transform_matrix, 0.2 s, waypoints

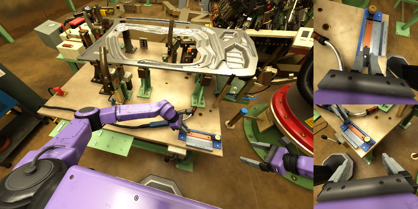R 376 -356 135, 37 53 -76, 82 -57 0, 94. L 462 -67 55, 1 -62 -79, -100 -1 0, 20. Base. Head 14 53. Camera 122 18 706, 58 15 -80, 24 -97 0
right matrix: 0.438 0.819 0.370 0.376 0.626 -0.574 0.528 -0.356 0.645 0.000 -0.764 0.135; gripper: 0.094
left matrix: 0.010 -1.000 0.006 0.462 -0.788 -0.012 -0.616 -0.067 0.616 0.002 -0.788 0.055; gripper: 0.020
base: 0.000 0.000 0.000
head: 0.243 0.924

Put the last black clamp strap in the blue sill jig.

right matrix: 0.438 0.819 0.371 0.376 0.626 -0.574 0.528 -0.356 0.645 0.000 -0.764 0.135
left matrix: 0.004 -1.000 -0.001 0.462 -0.788 -0.003 -0.615 -0.067 0.615 0.003 -0.788 0.040; gripper: 0.000
base: 0.000 0.000 -0.001
head: 0.240 0.922
